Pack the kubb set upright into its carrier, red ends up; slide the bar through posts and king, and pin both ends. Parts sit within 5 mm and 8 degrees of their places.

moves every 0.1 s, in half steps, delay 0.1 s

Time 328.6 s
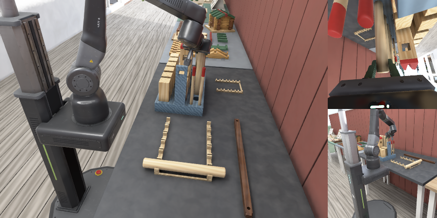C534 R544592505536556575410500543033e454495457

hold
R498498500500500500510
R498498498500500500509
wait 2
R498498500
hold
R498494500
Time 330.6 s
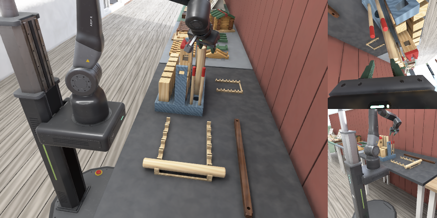C534 R546584480530573561420485559046e448493453

R503548412483520529500
R504548414483520529500
R502546414483520529500
R500544414483520529500
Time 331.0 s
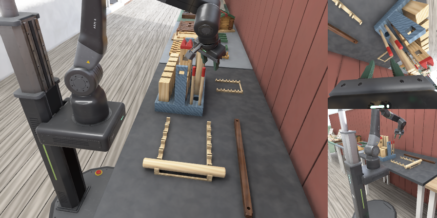C534 R547594461521585548435476572046e457496450

R500540414483518529500
R500538416483518529500
R500534416485520529500
R500530414485520527500
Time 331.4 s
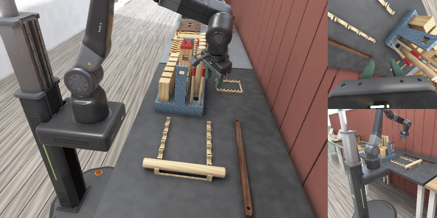C534 R547602442508593535451473583046e468500446

R498526412483518527500
R496522412483518529500
R495520410483520529500
R495522410483520529500
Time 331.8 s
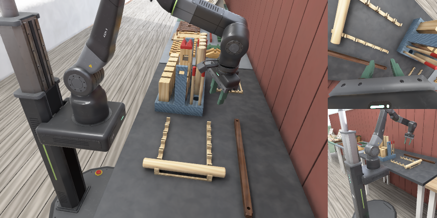C534 R547608423491597525470474592046e479506440

R495524410483520529500
R496530412483518529500
R496534414485518529500
R494542414485520529500
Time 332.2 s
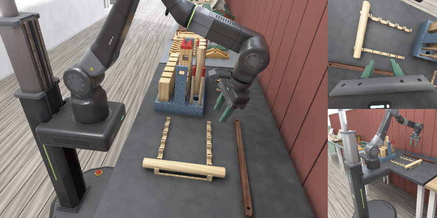C534 R547614404473595516488480597046e491517432

R494550418483520529500
R494562428483518527500
R495570440485516527500
R496572458487514523500
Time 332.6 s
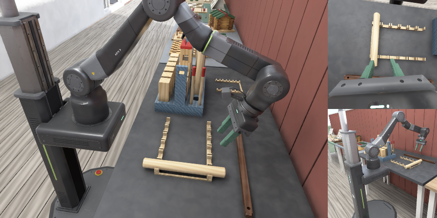C534 R546626387456589511506491599046e504532422

R495568476489514519500
R495554488491510514500
R496536496
R498518500498502502500
